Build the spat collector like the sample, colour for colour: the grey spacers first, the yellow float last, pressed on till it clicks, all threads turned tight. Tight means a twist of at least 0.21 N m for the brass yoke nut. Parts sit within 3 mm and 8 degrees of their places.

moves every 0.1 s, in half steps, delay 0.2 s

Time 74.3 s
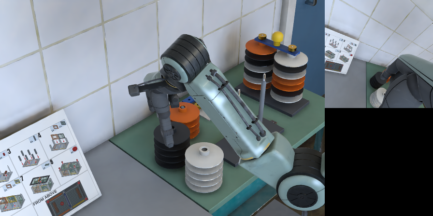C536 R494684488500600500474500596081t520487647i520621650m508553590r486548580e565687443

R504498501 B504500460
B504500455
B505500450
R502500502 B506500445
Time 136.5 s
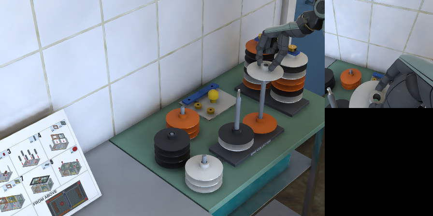C536 R577732623468590472435500576015t519532648i521577650m508554575r486552568e641729551

R498512499
R498526499t502512497i501489497
R498534499
R500538500
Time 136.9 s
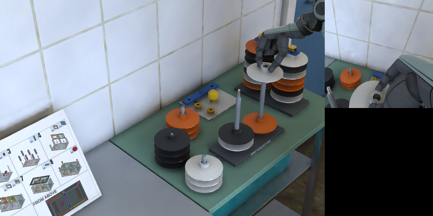C536 R577735623468591472435500576015t519532648i521577650m508554575r486552568e642729549

R500544500
R500552500
R500568500
R500584500
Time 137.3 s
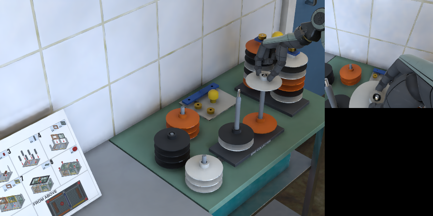C536 R577745623468590472435500576015t520532648i521577650m508554575r486552568e643729545

R500592500
R500592500
R500588500
R500580500
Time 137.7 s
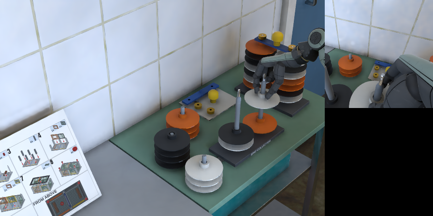C536 R577765623468590472435501576015t520532648i521577650m508554575r486552568e645729539

R500560500
R500538500t501509498i501491498
R500520500t500503499i500497499
Rt500499500i500501500
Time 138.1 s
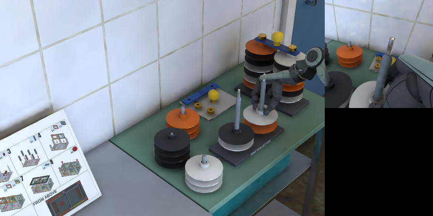C536 R577779623468590472435500576015t520532648i521577650m508554575r486552568e646729538

R500500500
Rt500499500i500501500
Ri500501500
Rt500497500i499503500
Rt500495500i499506500m500499504r500499503
Ri499506500m500499507r500499506
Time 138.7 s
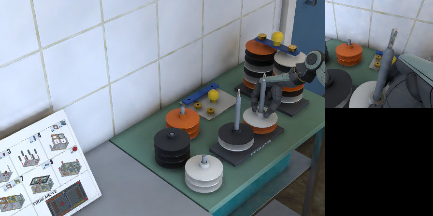C536 R577780623468590472435500576019t519529648i520580650m508554575r486552568e646729538

Rt500498500m500500507r500499506
R500498500m500500507r500499506
R502484501m500500507r500498505
R506470506m500500503r500498505
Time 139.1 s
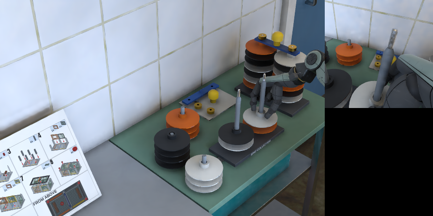C536 R577780623468590472435500576025t519525648i519586650m508553583r486550574e646729538

R517464522m499500503
R522464540m499500502
R508466547499498502500
R484472549m500500502
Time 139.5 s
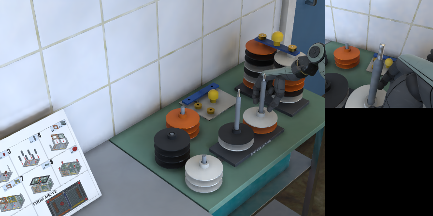C536 R580772628468591472435500576025t519525648i519586650m508552588r486548579e644729541

R452476543497500501500
R422478534497500501500
R404482523499500502500
R395488510
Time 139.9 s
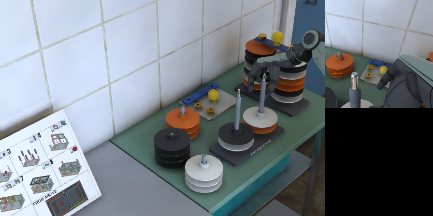C536 R570766638467590470434501575025t519525648i519587650m508552589r486548579e640729554

R394492500501500503500
R394494493
R392500488
R393504483
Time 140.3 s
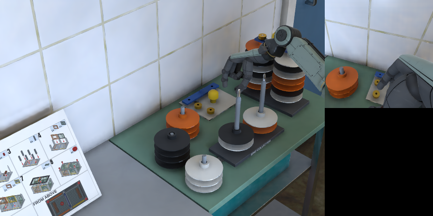C536 R546764638466589470434501575025t519526648i519587650m508552589r486548579e632727563

R394508477503502499500
R396512471
R403522466503500499500
R415530466504502498500
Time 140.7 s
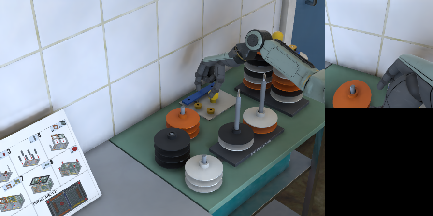C536 R523766634467590470434501575025t519526648i519587650m508552589r486548579e622724567

R442536471503502499500
R469536481
R489526491
hold
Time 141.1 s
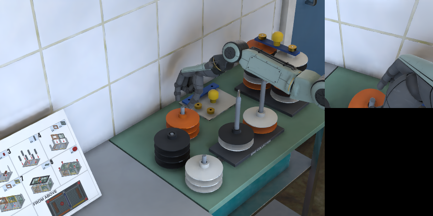C536 R509774628468591472434501575025t519526648i519587650m508552589r486548579e615722568

hold
hold
R500516500
R500534500i500498500
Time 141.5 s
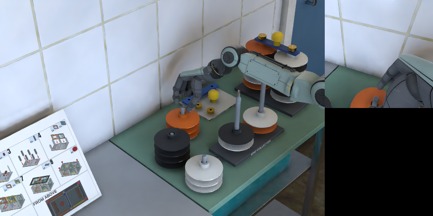C536 R509775628468590472435500576025t519526648i519587650m508552589r486548579e615722567

R500536500t500504500i500495500
R500528500
R500516500i500495500
R500508500t500503501i501495500
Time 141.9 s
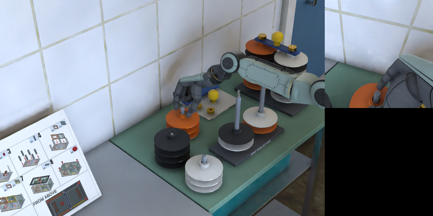C536 R509782628468590472435500576020t519528648i520583650m508552589r486548579e615722568

Ri501495500
Rt500503500i501495500
Rt500501500i500499500
Rt500505499i500495499m500500499
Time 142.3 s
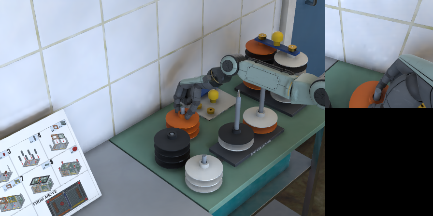C536 R509783628468590472435500576016t519530649i521579650m508552590r486548579e615722568

R500496500t501510498i501491498m500500496r500500497
R500472500t501514497i501487497
R500446500t501513497m500500496r500500496
R503432499t501514497i502487497m500500496r500500497
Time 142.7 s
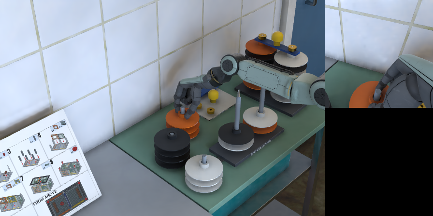C536 R509780628468590472435500576014t519532649i521578650m508552587r486549577e615722568

R504430498i502487496m500500496r500500497
R510430495m500500496r500500497
R519430488m500500496r500501497
R533424481
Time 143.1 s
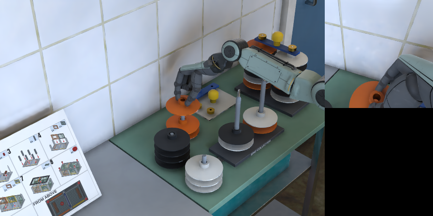C536 R510765627468590473435500576014t519532649i521577650m508552582r487549573e616722567

R546414472m500500496r500501497
R553412467
R557416465t502514497m500501497r500501497
R564424462
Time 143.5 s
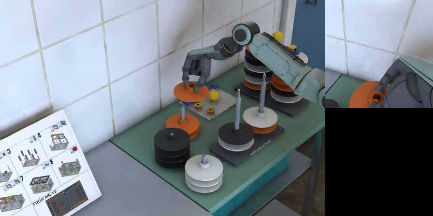C536 R519746622467590473435499576014t519532649i521577650m508553577r486550570e621725563

R569430458
R575442455r500501499
R582456452
R584476448
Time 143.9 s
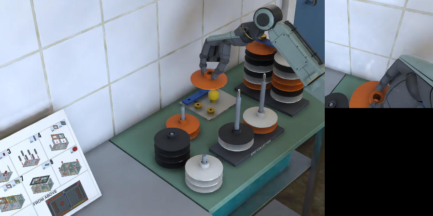C536 R534731613467591473435499576014t519532649i521577650m508553576r486551568e629727557

R580498451
R559520461
R538530477
R518522490
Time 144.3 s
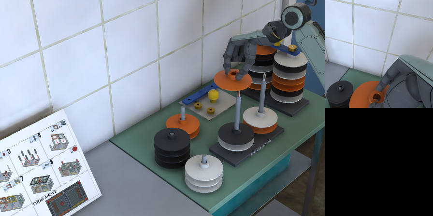C536 R551729602467590473435499576014t519532649i521577650m508553576r486551568e640729547

R504508498
hold
hold
R500514500
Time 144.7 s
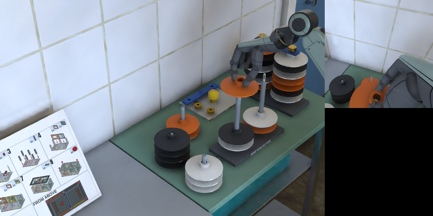C536 R553732601468590472435500576014t519532649i521577650m508553576r486551568e643729544

R498530499
R498538499
R500542500
R500550500
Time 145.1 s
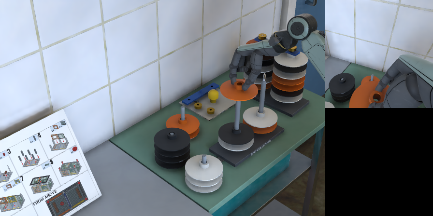C536 R553737601468590472434500576014t519532649i521577650m508553576r486551568e645729541

R500560500
R501576498
R500590500
R500594500
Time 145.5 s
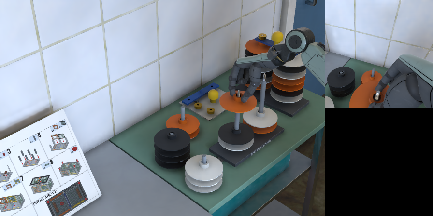C536 R553751601468590472434500575014t519532649i521577650m508553576r486551568e649729537

R500588500
R503568499
R500546500t501511498i501491498
R500524500t500504499i500497499
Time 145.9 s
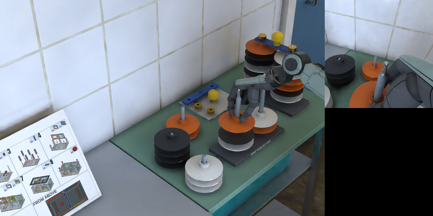C536 R553770601468590472434500575014t519532649i521577650m508553576r486551568e652729534

R500508500t500499500i500501500
hold
R500500500t500499500
Rt500499500i500501500
Rt500497500i499503500
